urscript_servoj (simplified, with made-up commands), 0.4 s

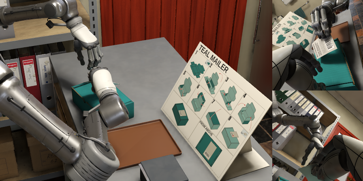R joints 23 51 -59 106 21 23 24, 553 -78 1030, 35 77 -53, 22 48 85, 0, tips 17 44 133, 25 56 135, 6 56 135, -11 53 131. L joints 46 35 -45 103 71 -70 -20, 618 52 1017, 0 0 -100, -18 98 0, 26, tips 15 -30 134, 25 -72 135, 7 -71 135, -12 -73 131. Torso joints 874. Base. Camera -217 -1164 1864, 56 62 -55, 74 -67 0
right: servoj([0.3940, 0.8964, -1.0382, 1.8523, 0.3682, 0.4039, 0.4164])
right: rq_move(255)
right: set_thumb([0.017, 0.044, 0.133])
right: set_index([0.025, 0.056, 0.135])
right: set_middle([0.006, 0.056, 0.135])
right: set_ring([-0.011, 0.053, 0.131])
left: servoj([0.8043, 0.6111, -0.7851, 1.7930, 1.2439, -1.2208, -0.3459])
left: rq_move(192)
left: set_thumb([0.015, -0.030, 0.134])
left: set_index([0.025, -0.072, 0.135])
left: set_middle([0.007, -0.071, 0.135])
left: set_ring([-0.012, -0.073, 0.131])
set_torso([0.874])
set_base([0.000, 0.000, 0.0000])

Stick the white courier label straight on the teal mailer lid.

right: servoj([0.4178, 0.8891, -1.0711, 1.8036, 0.3434, 0.4654, 0.3964])
right: set_thumb([0.012, 0.054, 0.129])
right: set_index([0.023, 0.050, 0.132])
right: set_middle([0.006, 0.054, 0.134])
right: set_ring([-0.011, 0.052, 0.130])
left: servoj([0.8081, 0.6088, -0.7860, 1.7839, 1.2524, -1.2219, -0.3591])
left: set_thumb([0.015, -0.030, 0.135])
left: set_ring([-0.012, -0.072, 0.131])
set_base([0.000, 0.000, -0.0001])
